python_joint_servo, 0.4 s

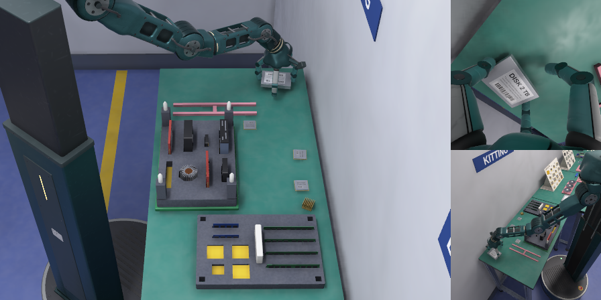R joints 20 42 43 -8 -46 -167, 627 -206 29, 0 0 -100, -88 48 0, 100, tips 0 -66 152, 40 23 152, -54 31 153. Torso joints 731. Base. Camera -749 -1079 1351, 55 43 -71, 63 -78 1
arm.servo_j([0.341, 0.736, 0.756, -0.141, -0.800, -2.921])
arm.gripper.move(0.100)
arm.move_thumb(0.000, -0.066, 0.152)
arm.move_index(0.040, 0.023, 0.152)
arm.move_middle(-0.054, 0.031, 0.153)
torso.move(0.731)
base.move(0.000, 0.000, 0.000)

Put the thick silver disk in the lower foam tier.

arm.servo_j([0.341, 0.712, 0.956, -0.121, -0.975, -2.951])
arm.gripper.move(0.091)
arm.move_thumb(0.000, -0.061, 0.153)
arm.move_index(0.046, 0.026, 0.153)
arm.move_middle(-0.049, 0.028, 0.153)
